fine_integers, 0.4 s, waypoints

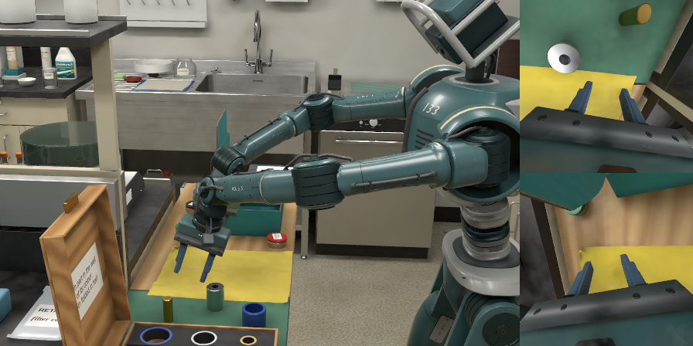R 621 -111 66, 29 -18 -94, -95 -18 -26, 50. L 620 108 62, 31 -4 -95, 95 -4 31, 50. Base. Camera 351 1433 760, 8 -94 -33, -100 -9 1
62068,-11079,6642,-23099,19783,-5350,5050,62043,10767,6233,20860,19900,2847,4988,0,0,0

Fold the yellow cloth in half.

55966,-10475,6134,-23307,21888,-1181,5050,55643,10976,5714,22379,22039,76,4988,4,-4,0
